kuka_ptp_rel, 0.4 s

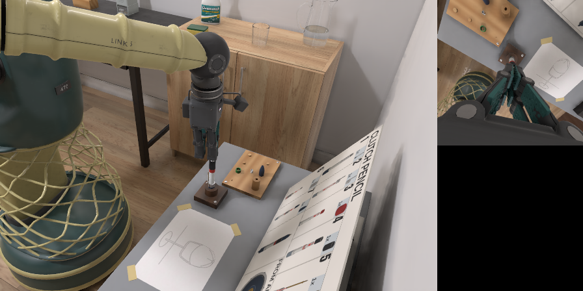R joints 131 31 51 101 -58 -71 -140, 746 -122 146, 2 0 -100, 21 -98 0, 2. Torso joints 458. Base. Camera 997 -677 642, -29 73 -62, 91 40 4

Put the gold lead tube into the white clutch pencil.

PTP_REL {A1 0.82, A2 0.03, A3 0.27, A4 -0.37, A5 0.76, A6 -0.94, A7 -0.40}
GRIP(0.0)
